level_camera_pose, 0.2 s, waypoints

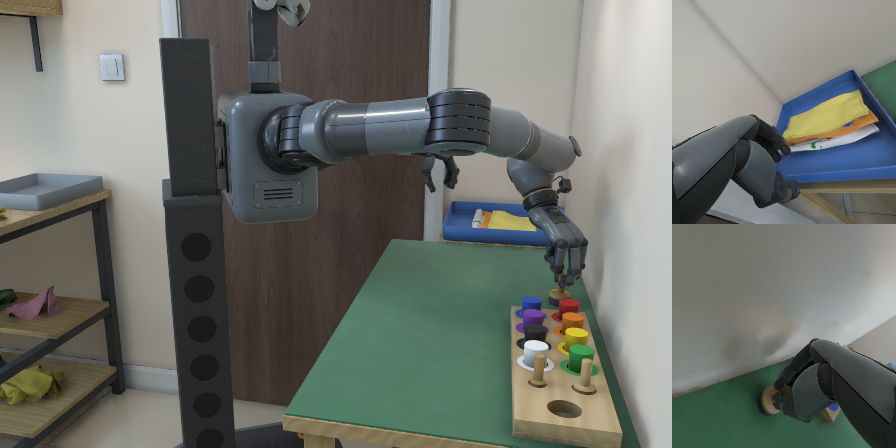R 427 405 1103, 0 100 0, 33 0 -94, 5, tips 17 35 123, 24 55 124, 6 58 124, -13 41 60. L 290 344 1680, 16 99 4, -96 17 -22, 37, tips 17 -20 124, 26 -73 125, 6 -73 125, -15 -73 121. Base. Camera 1220, 0 26 97, 100 1 0
R607601526500600500533500406005t500500500i500500500m500500500r500500500 L572586670516599504404517478037t500500500i500500500m500500500r500500500 B500500500

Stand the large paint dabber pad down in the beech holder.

R607600526500600500533500406000t500503499i500499499m500497499
